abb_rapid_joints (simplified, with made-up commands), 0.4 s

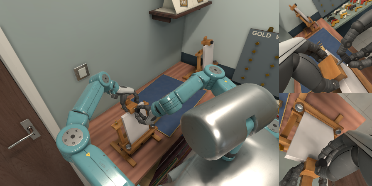R joints 108 15 -85 119 60 -81 -73, 479 40 1120, 95 20 -22, -27 29 -92, 17, tips 16 30 125, 24 61 126, 6 62 125. L joints 113 24 -96 69 132 -71 -32, 533 53 1116, -20 -5 -98, -23 97 0, 48, tips 15 -15 125, 23 -78 125, 6 -78 125. Torso joints 296. Base. Camera -17 299 1696, 68 -37 -64, -52 -85 -6
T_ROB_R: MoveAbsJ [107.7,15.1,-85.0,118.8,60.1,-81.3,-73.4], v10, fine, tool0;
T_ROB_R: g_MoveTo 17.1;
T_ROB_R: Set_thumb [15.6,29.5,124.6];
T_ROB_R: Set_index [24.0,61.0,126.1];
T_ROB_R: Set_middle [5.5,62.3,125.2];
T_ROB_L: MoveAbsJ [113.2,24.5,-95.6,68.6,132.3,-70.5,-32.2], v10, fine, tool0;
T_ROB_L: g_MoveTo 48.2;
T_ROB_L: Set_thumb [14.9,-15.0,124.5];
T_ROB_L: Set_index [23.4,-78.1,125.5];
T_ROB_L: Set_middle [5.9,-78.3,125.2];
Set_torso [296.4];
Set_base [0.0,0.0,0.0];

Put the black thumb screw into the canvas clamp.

T_ROB_R: MoveAbsJ [105.9,15.8,-84.2,116.5,59.6,-78.6,-73.5], v40, fine, tool0;
T_ROB_R: g_MoveTo 2.3;
T_ROB_R: Set_thumb [17.9,43.4,121.1];
T_ROB_R: Set_index [22.5,52.3,123.4];
T_ROB_R: Set_middle [6.1,57.7,123.1];
T_ROB_L: g_MoveTo 33.3;
T_ROB_L: Set_thumb [18.0,-49.1,115.4];
T_ROB_L: Set_index [21.9,-59.8,122.2];
T_ROB_L: Set_middle [5.9,-60.9,120.2];
Set_base [-0.1,0.1,0.0];
